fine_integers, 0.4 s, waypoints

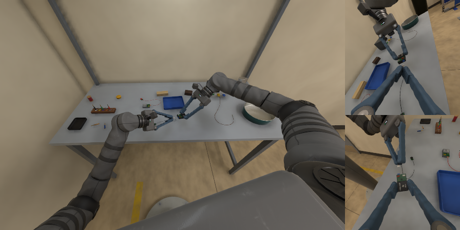R 522 -217 75, -11 73 -68, 98 18 3, 29. L 507 -125 83, 24 -87 -43, -78 9 -62, 0. Camera 96 -22 576, 65 -18 -74, -27 -96 0
52191,-21675,7474,-15498,-18757,-7064,2850,50696,-12457,8293,12577,-20956,14800,0

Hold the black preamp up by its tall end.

52047,-20204,7864,-15940,-18357,-7387,0,50707,-12454,8282,12592,-20962,14797,21
